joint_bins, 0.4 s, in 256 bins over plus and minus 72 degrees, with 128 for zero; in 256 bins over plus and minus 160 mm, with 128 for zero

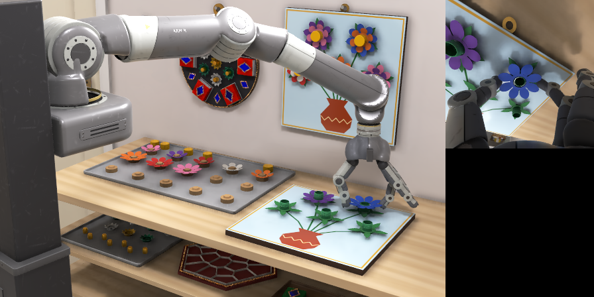R joints 10 86 -40 43 21 73 -4, 720 -320 851, -5 -6 -100, 60 -80 2, 71, tips 0 -49 176, 30 114 165, 0 46 178, -30 118 163. Torso joints 902. Base. Camera -680 -1134 1527, 69 65 -32, 69 -72 1

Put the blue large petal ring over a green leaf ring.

128 129 128 127 128 128 129 112 128 128 128 128 128 128 128 128 128 128 128 128 128 128 128 128
